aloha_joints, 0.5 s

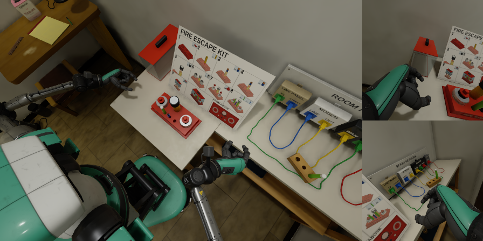R joints 99 76 -91 138 27 -85 154, 533 -267 138, 74 26 -61, 34 -94 1, 20, tips 15 22 125, 15 71 126, 7 43 74, -10 40 66, -22 39 60. L joints 90 106 -92 130 83 -18 67, 475 292 95, 30 -73 -61, -92 -38 -1, 28, tips 15 -17 124, 15 -76 125, 6 -43 74, -10 -40 66, -21 -39 59. Torso joints 195. Base. Camera 369 -243 754, 16 31 -94, 66 -74 -13
[1.575, 1.855, -1.601, 2.275, 1.440, -0.318, 1.168, 0.29, 0.015, -0.017, 0.124, 0.015, -0.076, 0.125, 0.006, -0.043, 0.074, -0.010, -0.040, 0.066, -0.021, -0.039, 0.059, 1.731, 1.327, -1.591, 2.402, 0.466, -1.491, 2.679, 0.21, 0.015, 0.022, 0.125, 0.015, 0.071, 0.126, 0.007, 0.043, 0.074, -0.010, 0.040, 0.066, -0.022, 0.039, 0.060, 0.195, 0.000, 0.000, 0.000]

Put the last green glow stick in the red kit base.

[1.576, 1.855, -1.601, 2.275, 1.439, -0.319, 1.169, 0.29, 0.015, -0.018, 0.124, 0.015, -0.077, 0.125, 0.006, -0.044, 0.075, -0.010, -0.039, 0.066, -0.021, -0.039, 0.059, 1.678, 1.555, -1.536, 2.242, 0.491, -1.254, 2.569, 0.21, 0.015, 0.022, 0.125, 0.015, 0.071, 0.126, 0.007, 0.043, 0.074, -0.010, 0.040, 0.066, -0.021, 0.039, 0.060, 0.195, 0.000, 0.000, 0.000]
